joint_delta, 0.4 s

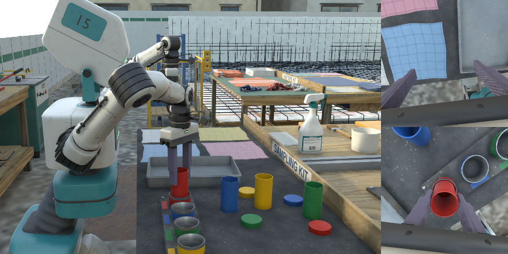R joints 145 36 -123 121 -51 74 -69, 340 -149 98, 0 0 -100, -71 -71 0, 53. L joints 142 58 -102 105 -55 113 -129, 348 293 228, 0 0 -100, 0 -100 0, 128. Torso joints 216. Base. Camera 232 -1326 558, 12 96 -24, 99 -12 0

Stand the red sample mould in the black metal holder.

R500495486509494481501497 B500500500
